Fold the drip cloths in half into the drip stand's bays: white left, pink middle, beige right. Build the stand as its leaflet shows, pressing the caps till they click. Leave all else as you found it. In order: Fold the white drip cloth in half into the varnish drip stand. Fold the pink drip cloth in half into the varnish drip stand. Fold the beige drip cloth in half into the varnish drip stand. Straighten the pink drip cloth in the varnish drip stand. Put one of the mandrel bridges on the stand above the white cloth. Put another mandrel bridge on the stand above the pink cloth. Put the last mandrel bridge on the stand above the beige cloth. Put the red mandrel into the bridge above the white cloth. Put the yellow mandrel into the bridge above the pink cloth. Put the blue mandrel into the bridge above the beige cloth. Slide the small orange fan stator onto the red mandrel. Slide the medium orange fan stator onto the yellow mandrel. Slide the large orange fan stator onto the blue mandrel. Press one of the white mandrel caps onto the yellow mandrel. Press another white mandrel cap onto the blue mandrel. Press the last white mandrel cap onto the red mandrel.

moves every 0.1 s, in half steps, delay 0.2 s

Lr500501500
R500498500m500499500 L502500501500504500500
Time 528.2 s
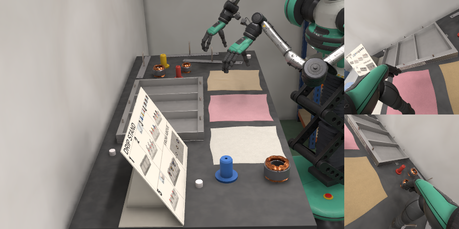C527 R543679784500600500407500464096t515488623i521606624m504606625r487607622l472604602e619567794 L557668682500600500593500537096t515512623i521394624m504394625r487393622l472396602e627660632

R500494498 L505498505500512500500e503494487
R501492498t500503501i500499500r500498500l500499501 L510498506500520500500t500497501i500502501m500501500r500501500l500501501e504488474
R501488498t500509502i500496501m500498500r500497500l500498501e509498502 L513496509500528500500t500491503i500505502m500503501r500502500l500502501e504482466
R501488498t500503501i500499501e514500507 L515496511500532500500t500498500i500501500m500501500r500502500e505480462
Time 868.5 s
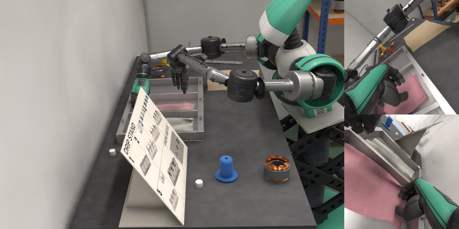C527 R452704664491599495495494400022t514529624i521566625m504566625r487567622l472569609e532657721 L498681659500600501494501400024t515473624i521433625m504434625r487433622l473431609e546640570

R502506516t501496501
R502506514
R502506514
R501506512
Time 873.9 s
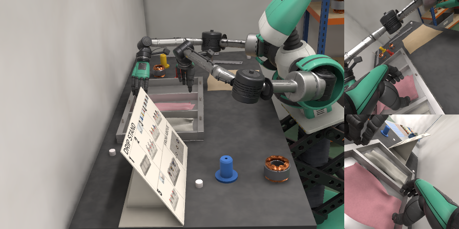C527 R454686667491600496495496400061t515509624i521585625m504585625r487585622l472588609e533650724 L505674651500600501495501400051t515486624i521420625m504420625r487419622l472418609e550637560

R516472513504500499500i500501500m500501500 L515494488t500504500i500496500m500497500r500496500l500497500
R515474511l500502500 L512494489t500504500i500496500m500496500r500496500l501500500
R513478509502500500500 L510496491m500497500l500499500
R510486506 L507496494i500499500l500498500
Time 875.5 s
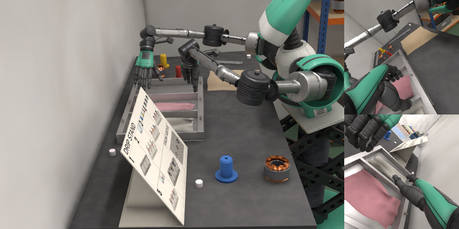C527 R459676670492600500495499400032t564597578i526639602m504649606r483640602l462619590e535645728 L510672646500600500494500400066t515493625i521413625m504413625r487412622l472411609e553636555

Rt494479512i490445529m499432520r502451519l502480512
Rt483466512i493421521m501402488r506412496l510440510
Rt471457502i498436507m502423457r507417458l516424480
Rt473463494i500465498m503464453r504454451l512447460
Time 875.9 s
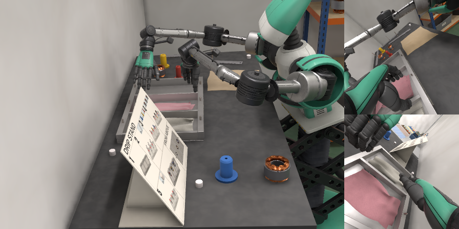C527 R459676670492600500495499400000t554588585i517603625m503602625r484606619l463606599e535645728 L510672646500600500494500400066t515493625i521413625m504413625r487412622l472411609e553636555

Rt481478494i501488498m501492476l509482466
Rt492490498i500496499r501499492l503498487
Rt498498499r500500495l501500494
R499502502t498498499i500496499m500500499r500501495
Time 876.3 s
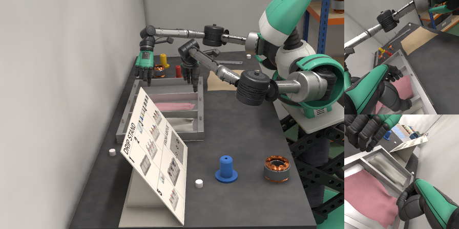C527 R459676671492600500495499400000t524547582i517553626m506544576r490539571l477539565e535645728 L510672646500600500494500400066t515493625i521413625m504413625r487412622l472411609e553636555

R494504510500500502500l500500497
R490510517501500506500
R486514524501500510500t499499499
R485520529501500510500i500499500
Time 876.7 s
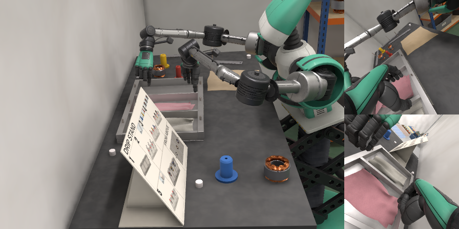C527 R458677672491600500495500400000t522545581i517549625m506543574r490540566l478539560e536646729 L510672646500600500494500400066t515493625i521413625m504413625r487412622l472411609e553636555

R484522527501500510500
R484524527501502510500
R486526524502502510500
R485526522503500512500
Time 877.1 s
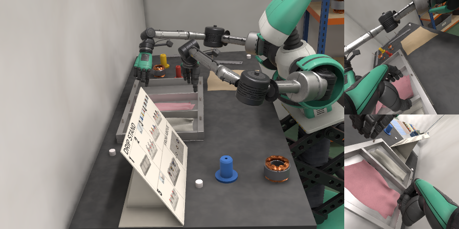C527 R455681677483599500495500400000t521544580i517547624m506543574r490540566l478539560e537648732 L510672646500600500494500400066t515493625i521413625m504413625r487412622l472411609e553636555

R487528522501500512500
R490532519501500512500e511510520
R491534515502500514500e511510520
R493536512501500510500e510514514
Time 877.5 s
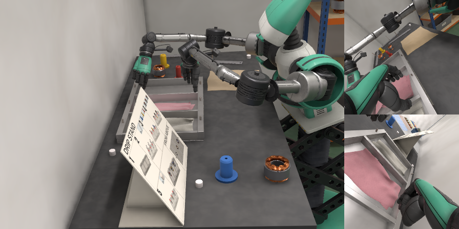C527 R451687682475597502495500400000t521544580i517547624m506543574r490540566l478539560e539651735 L510672646500600500494500400066t515493625i521413625m504413625r487412622l472411609e553636555

R494536508
R494538508
R493540504
R495534503
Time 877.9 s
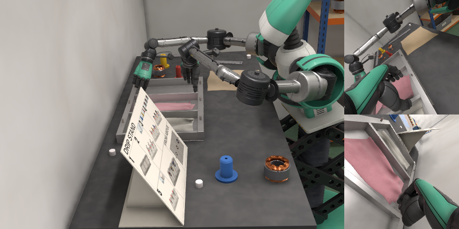C527 R449695685470595502495500400000t521544580i517547624m506543574r490540566l478539560e540654737 L510672646500600500494500400066t515493625i521413625m504413625r487412622l472411609e553636555

R499526502
R500514500
R502506500
hold
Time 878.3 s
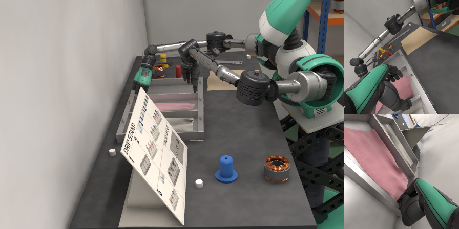C527 R448702685470595502495500400000t521544580i517547624m506543574r490540566l478539560e540657736 L510672646500600500494500400066t515493625i521413625m504413625r487412622l472411609e553636555

hold
hold
R501500496
R501504489
R501506487
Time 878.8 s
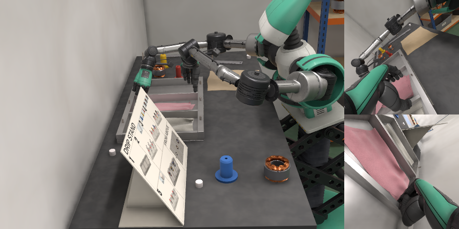C527 R448703685470595502495500400000t521544580i517547624m506543574r490540566l478539560e540657736 L510672646500600500494500400066t515493625i521413625m504413625r487412622l472411609e553636555

R502510491
R501512496
R501514498500500500500
hold
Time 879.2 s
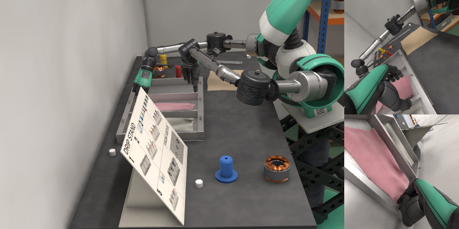C527 R449703683469595502495500400000t521543580i517547624m506543574r490540566l478539560e540657736 L510671646500600500494500400066t515493625i521413625m504413625r487412622l472411609e553636555

Rt501501500
Rt501502500
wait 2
R500512498
R501510496t502502499
hold
R501508498
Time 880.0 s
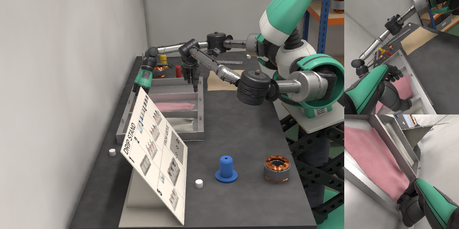C527 R449703684469595502494501400000t520544581i517547624m506544574r490540566l478539560e540657736 L510672646500600500494500400066t515493625i521413625m504413625r487412622l472411609e553636555

hold
R500502502
hold
R500504502t500499501
R499504502
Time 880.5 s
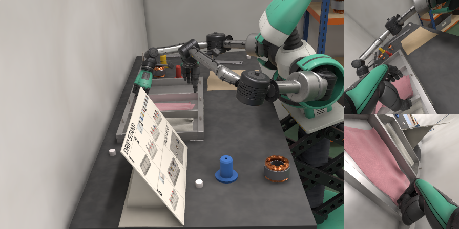C527 R449703683470595502495501400000t522546579i517547624m506544574r490540566l478539560e540657736 L510672646500600500495500400066t515493625i521413625m504413625r487412622l472411609e553636555

R497502503
R495502503
R492502502t500498501
R492502502
R490502502
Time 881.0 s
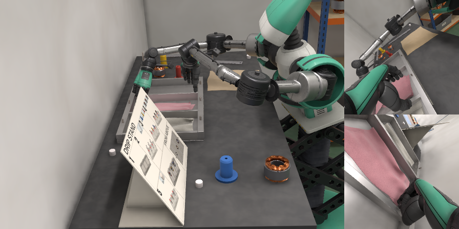C527 R448703683470595502495501400000t522545580i517547624m506544574r490540566l478539560e539657735 L510672646500600501494501400066t515493625i521413625m504413625r487412622l472411609e553636555

R490502502t499498501
R490502502
R490500502
R490500502
